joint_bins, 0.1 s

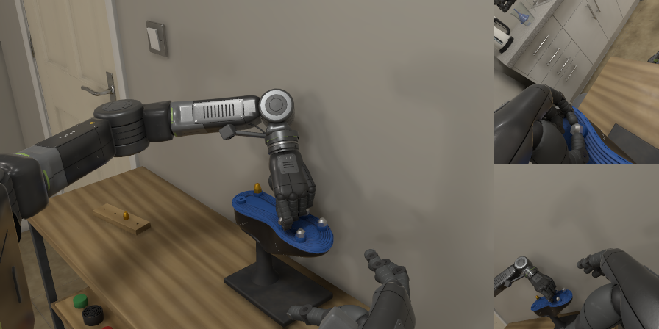R joints 38 38 -15 109 -76 53 -146, 463 -99 356, -21 95 -22, 93 27 25, 96, tips 15 -12 123, 21 106 124, 4 106 125, -13 107 122, -28 104 102. L joints 93 51 -87 67 125 -85 -78, 517 293 204, 0 -1 -100, 8 100 -1, 4, tips 17 -33 106, 18 -60 107, 7 -45 63, -10 -43 56, -22 -42 51. Torso joints 300. Base. Camera 246 -623 785, 20 88 -43, 97 -24 -6

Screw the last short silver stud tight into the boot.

128 128 128 128 128 128 128 255 128 128 128 128 128 128 128 128 128 128 128 128 128 128 128 128 128 128 128 128 128 128 0 128 128 128 128 127 128 128 128 128 128 128 128 128 128 128 128 128 128 128
